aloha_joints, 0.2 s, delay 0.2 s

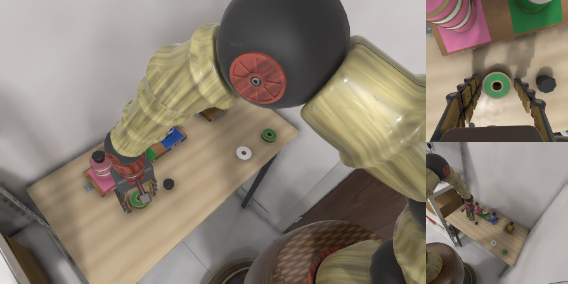R joints -40 24 40 88 0 28 30, 448 350 24, 0 0 -100, 19 -98 0, 68. Torso joints 255. Base. Camera 113 351 793, 48 -30 -82, -37 -92 12
[-0.698, 0.423, 0.695, 1.539, -0.005, 0.482, 0.515, 0.51, 0.255, 0.000, 0.000, 0.000]

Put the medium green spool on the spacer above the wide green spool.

[-0.698, 0.423, 0.695, 1.539, -0.005, 0.482, 0.516, 0.31, 0.255, 0.000, 0.000, 0.000]
